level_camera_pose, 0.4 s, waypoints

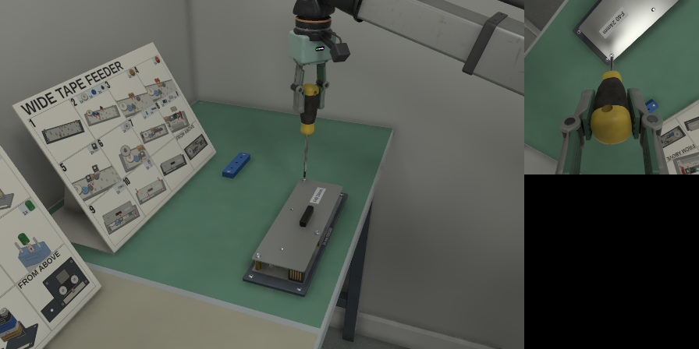R 90 347 884, 0 100 0, -89 0 -46, 32. Base. Camera 561, 0 50 87, 100 0 0
R523587471500600500411500454032 B500500500

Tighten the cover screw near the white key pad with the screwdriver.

R522588471500600500401500486000
